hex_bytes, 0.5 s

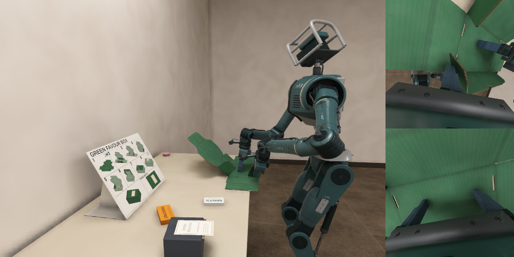R 271 470 1384, -20 98 5, 25 0 97, 109. L 312 441 1181, -8 84 54, 22 -51 83, 0. Base. Camera 1266, -1 16 99, 100 4 0

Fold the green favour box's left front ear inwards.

800800800800800800000754ACC9EE5E05997C9FFF800800800
